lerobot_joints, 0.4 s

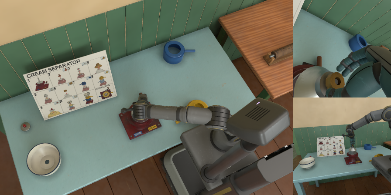R joints -86 28 -32 92 -24 69 104, 360 328 930, -1 1 -100, 80 -60 -1, 35, tips 13 16 104, 18 63 105, 4 63 105. Torso joints 481. Base. Camera -139 610 2266, 36 -22 -91, -42 -90 5
{"j1.pos": -86.0, "j2.pos": 27.7, "j3.pos": -32.0, "j4.pos": 91.6, "j5.pos": -23.8, "j6.pos": 68.7, "j7.pos": 103.5, "grip.pos": 43, "thumb_x.pos": 13.0, "thumb_y.pos": 15.7, "thumb_z.pos": 104.4, "index_x.pos": 18.2, "index_y.pos": 62.7, "index_z.pos": 105.1, "middle_x.pos": 3.5, "middle_y.pos": 63.3, "middle_z.pos": 105.4, "t1.pos": 481.0, "forward.pos": 0.0, "left.pos": 0.0, "turn_left.pos": 0.0}

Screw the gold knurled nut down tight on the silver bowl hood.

{"j1.pos": -79.9, "j2.pos": 8.2, "j3.pos": -27.3, "j4.pos": 115.3, "j5.pos": -33.2, "j6.pos": 30.4, "j7.pos": 59.8, "grip.pos": 43, "thumb_x.pos": 12.8, "thumb_y.pos": 15.9, "thumb_z.pos": 104.4, "index_x.pos": 18.2, "index_y.pos": 62.6, "index_z.pos": 105.1, "middle_x.pos": 3.6, "middle_y.pos": 63.6, "middle_z.pos": 105.4, "t1.pos": 480.9, "forward.pos": 0.0, "left.pos": 0.2, "turn_left.pos": 0.0}
